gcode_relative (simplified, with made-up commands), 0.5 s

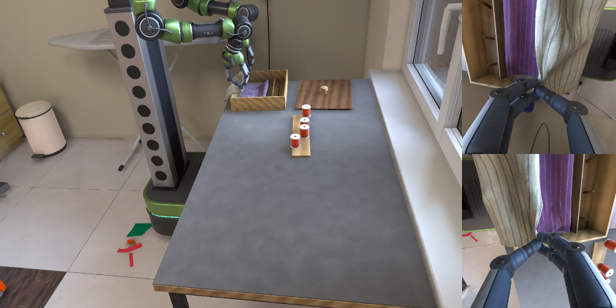R 337 -101 104, 20 1 -98, 98 4 20, 0, tips 0 -5 145, 12 5 147, -12 4 147. L 326 111 104, 20 0 -98, -98 -4 -20, 0, tips 0 4 144, 12 -9 147, -12 -4 147. Base. Camera 647 -1523 729, -22 80 -55, 97 19 -11

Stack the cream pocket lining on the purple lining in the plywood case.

T1 G91 G1 X49.5 Y2.0 Z-39.0 A-0.6 B5.6 C0.0 S0.0
T2 G91 G1 X49.9 Y2.1 Z-39.4 A-0.2 B5.6 C0.0 S0.5
